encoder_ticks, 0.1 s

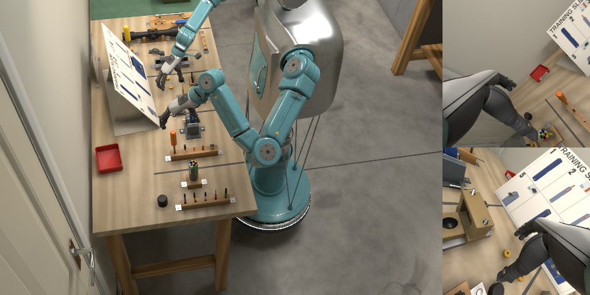R joints 49 55 -78 104 39 -38 33, 455 -224 860, 0 0 -100, 87 49 0, 87, tips 15 -4 124, 24 97 125, 6 98 125. L joints 52 49 -30 127 50 -103 47, 456 258 1133, 0 0 -100, -100 0 0, 96, tips 15 12 123, 21 -106 124, 4 -106 125. Torso joints 389. Base. Camera 530 1354 2375, -12 -61 -78, -99 17 2
2610,2679,1160,3226,2491,1611,2429,87,15,-4,124,24,97,125,6,98,125,2643,2609,1710,3493,2614,875,2585,96,15,12,123,21,-106,124,4,-106,125,389,0,0,2048

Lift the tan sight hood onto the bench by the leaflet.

2659,2708,1152,3279,2556,1585,2384,87,15,-4,124,24,97,125,6,98,125,2644,2609,1710,3493,2615,874,2585,96,15,12,123,21,-106,124,4,-106,125,389,0,0,2048
